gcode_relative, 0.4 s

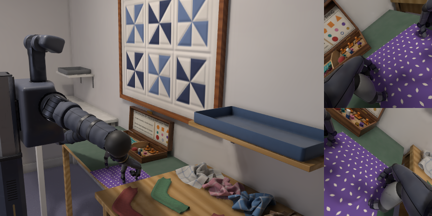R 392 -225 18, -2 10 -99, 100 5 -2, 36, tips 15 11 124, 15 82 126, 6 43 74, -10 40 66, -22 40 60. L 395 -37 18, -3 -10 -99, -99 12 2, 37, tips 15 -11 124, 15 -82 125, 7 -44 74, -10 -41 66, -21 -39 60. Base. Camera -282 -1462 705, 55 80 -23, 82 -57 1

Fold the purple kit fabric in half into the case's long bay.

T1 G91 G1 X0.5 Y0.5 Z-4.1 A0.0 B0.0 C0.0 S36.0
T2 G91 G1 X0.0 Y0.2 Z-5.4 A0.0 B0.0 C0.0 S36.3
